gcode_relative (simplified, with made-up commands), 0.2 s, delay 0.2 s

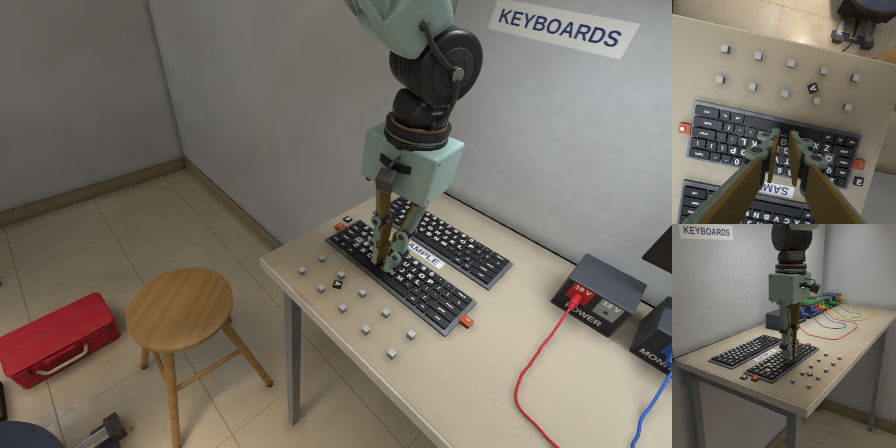R 905 -400 46, 0 0 -100, -7 100 0, 15. Base. Camera 506 -639 495, 56 52 -65, 73 -68 8

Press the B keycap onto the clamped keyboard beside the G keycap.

G91 G1 X0.7 Y-0.2 Z0.2 A0.0 B0.1 C17.0 S11.6
